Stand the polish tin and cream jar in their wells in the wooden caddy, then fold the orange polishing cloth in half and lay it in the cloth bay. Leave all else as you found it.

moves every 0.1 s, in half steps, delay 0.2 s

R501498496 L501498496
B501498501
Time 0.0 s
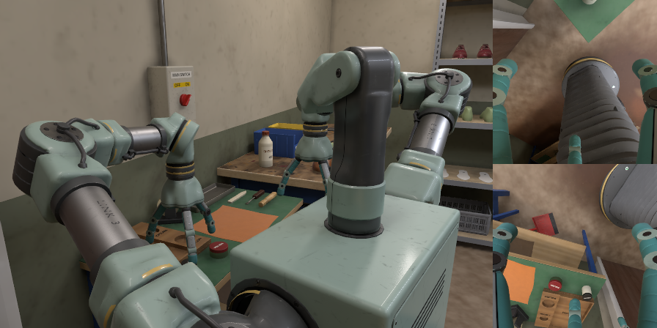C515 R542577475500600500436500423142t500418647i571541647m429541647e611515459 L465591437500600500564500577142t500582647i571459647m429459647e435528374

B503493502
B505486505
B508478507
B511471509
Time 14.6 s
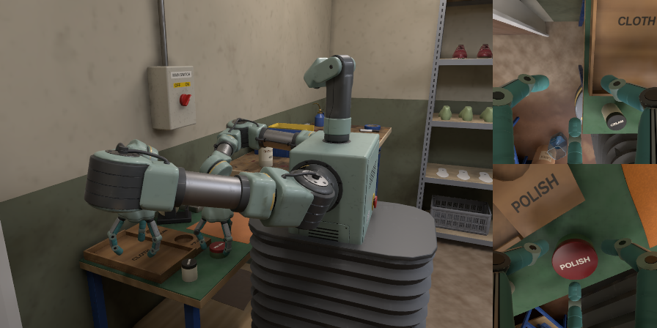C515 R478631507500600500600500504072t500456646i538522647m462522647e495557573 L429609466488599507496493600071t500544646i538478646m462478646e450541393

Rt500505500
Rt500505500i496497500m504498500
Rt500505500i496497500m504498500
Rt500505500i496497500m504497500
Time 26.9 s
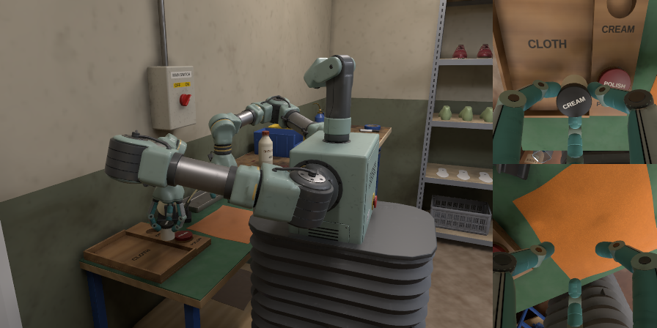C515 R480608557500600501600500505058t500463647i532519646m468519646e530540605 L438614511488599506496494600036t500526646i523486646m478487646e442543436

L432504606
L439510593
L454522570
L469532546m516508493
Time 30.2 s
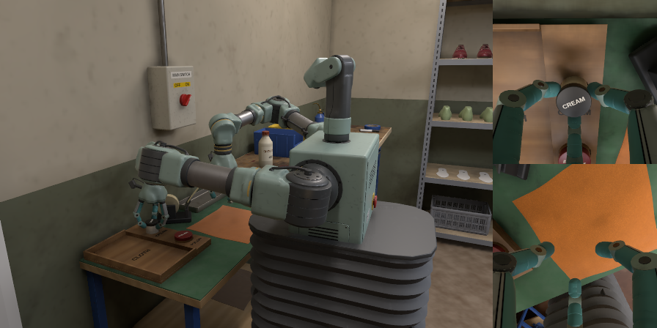C515 R480608557500600500600500505058t500463647i532519646m468519646e530540605 L419626539487599506496493600036t500526646i523485646m478487646e448556468

Lt500498499i497501499m503501499
Lt500501500i501500500m499500500
Lt500502500i502499500m498499500
Lt500503500i502498500m497498500
Lt500506500i504498500m495497500
hold
Lm496498500
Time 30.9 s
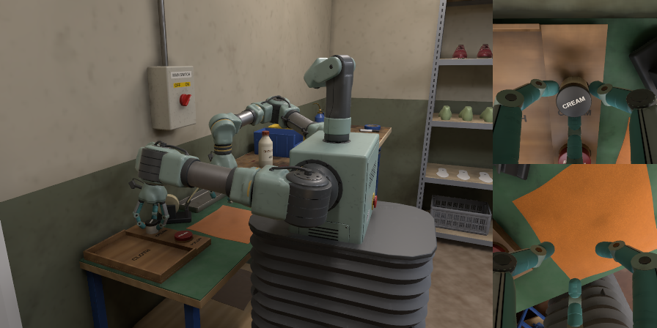C515 R480608557500600500600500505058t500463647i532519646m468519646e530540605 L419626539487599506496493600043t500529646i526484646m475485646e448556468

Li501500500
hold
R504498501 L503490497
R510502512500500498500 L503472497
R519506527503502497500 L509452498500498498500
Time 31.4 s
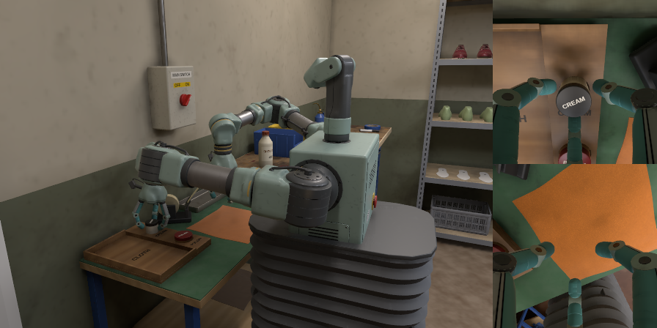C515 R480608557500600500600500505058t500463647i532519646m468519646e530540605 L419626539487599506496493600052t500533646i529483647m471483646e448556468

R529510543503502495500 L527436500497492497500
R537514555506502493500 L553438500493486496500t500504500i503499500m497499500
R543518567506502491500 L584458502489478495500
R546520572506502489500 L608482501487472495500
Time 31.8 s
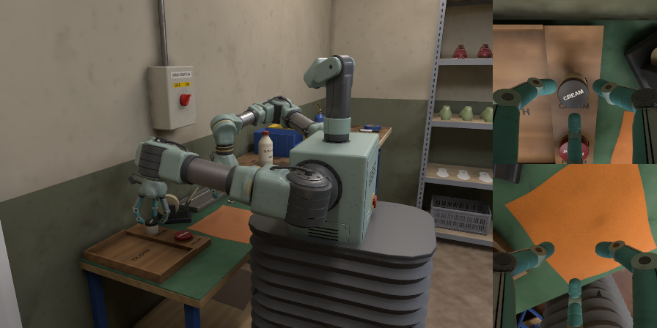C515 R482609561502600501600498504058t500463647i532519646m468519646e533540607 L420620539488599506494493600052t500533646i529483647m471483646e448552468

R547520576506502489500 L622500502485468493500
R547520576506502489500 L627506501483466492500
R547520576506502489500 L629508502483466492500
R547520574506502489500 L627508501483466492500
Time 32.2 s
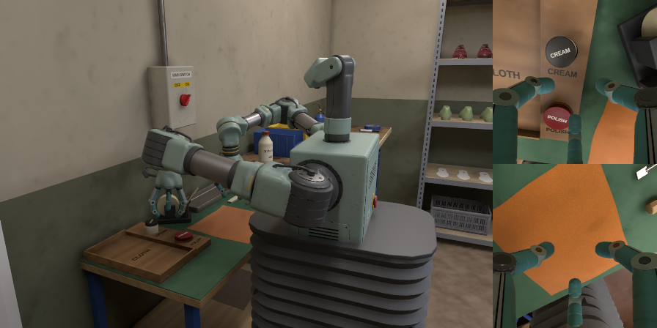C515 R489613573507600504600493503058t500463647i532519646m468519646e541542611 L436616539490599498481500598058t500537646i532482647m468482646e451546471

R544518571508502490500 L625506501483466492500
R540516562506502491500 L618506502485468493500
R532512550506502491500 L600506500487472495500
R525508536 L576504498491478496500
